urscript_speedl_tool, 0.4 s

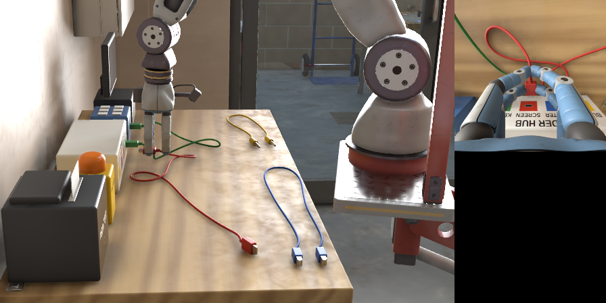R -146 487 1439, -3 100 2, 6 2 -100, 0, tips 18 -3 146, 18 6 146, -18 16 145, -18 -14 145. Base. Camera 536, 0 32 95, 100 -1 0

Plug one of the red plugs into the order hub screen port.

speedl(in_tool([-0.020, -0.007, 0.014, -0.01, 0.00, -0.01]), a=5)
rq_move(255)
set_thumb([0.000, 0.000, 0.000])
set_index([0.000, 0.000, 0.000])
set_middle([0.000, 0.000, 0.000])
set_ring([0.000, 0.000, 0.000])
set_base([0.000, 0.000, 0.000])
